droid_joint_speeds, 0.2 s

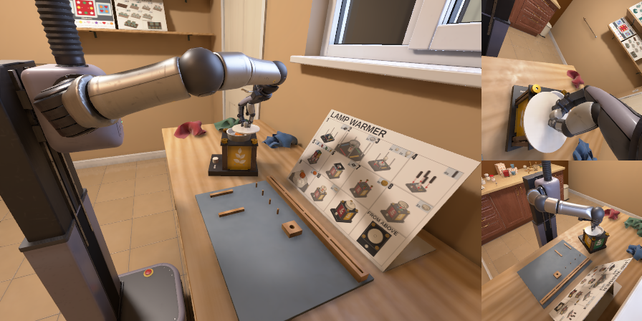R joints 109 24 66 65 -30 -79 -85, 526 -19 211, -1 0 -100, -42 91 0, 9, tips 13 26 104, 21 48 105, 5 47 105, -8 36 47. Torso joints 820. Base. Camera 232 -715 458, 33 82 -47, 93 -36 2

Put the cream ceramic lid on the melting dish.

[-0.06, -0.35, 0.00, -0.17, 0.06, 0.14, 0.10, 1.00, 0.000, 0.000, 0.000, 0.000, 0.000, 0.000, 0.000, 0.000, 0.000, 0.000, 0.000, 0.000, 0.000, 0.000, 0.000, 0.00]
